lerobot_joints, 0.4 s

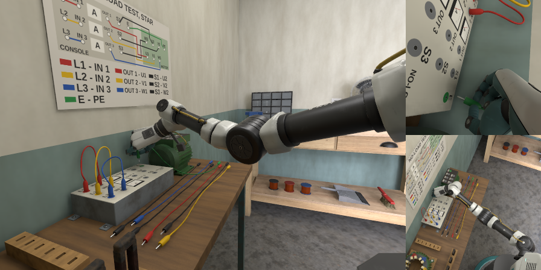R joints 67 33 45 48 -57 -98, 730 -544 107, 60 -46 -66, 61 79 1, 0, tips 18 40 105, 18 60 106, 6 45 63, -10 42 56, -22 42 51. Torso joints 246. Base. Camera 291 123 306, 25 -95 -17, -97 -25 -2
{"j1.pos": 66.7, "j2.pos": 32.7, "j3.pos": 44.6, "j4.pos": 48.4, "j5.pos": -57.4, "j6.pos": -98.0, "grip.pos": 0, "thumb_x.pos": 17.7, "thumb_y.pos": 39.7, "thumb_z.pos": 104.8, "index_x.pos": 18.2, "index_y.pos": 60.3, "index_z.pos": 106.4, "middle_x.pos": 6.3, "middle_y.pos": 44.6, "middle_z.pos": 62.9, "ring_x.pos": -10.4, "ring_y.pos": 42.5, "ring_z.pos": 56.0, "little_x.pos": -21.9, "little_y.pos": 41.7, "little_z.pos": 51.2, "t1.pos": 245.7, "forward.pos": 0.0, "left.pos": 0.0, "turn_left.pos": 0.0}

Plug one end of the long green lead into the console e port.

{"j1.pos": 75.3, "j2.pos": 31.8, "j3.pos": 29.3, "j4.pos": 46.9, "j5.pos": -56.1, "j6.pos": -104.5, "grip.pos": 0, "thumb_x.pos": 18.7, "thumb_y.pos": 55.7, "thumb_z.pos": 93.8, "index_x.pos": 21.2, "index_y.pos": 46.0, "index_z.pos": 97.5, "middle_x.pos": 6.3, "middle_y.pos": 44.6, "middle_z.pos": 62.8, "ring_x.pos": -10.6, "ring_y.pos": 42.7, "ring_z.pos": 55.6, "little_x.pos": -21.2, "little_y.pos": 40.8, "little_z.pos": 52.0, "t1.pos": 245.7, "forward.pos": -0.1, "left.pos": 0.0, "turn_left.pos": 0.0}
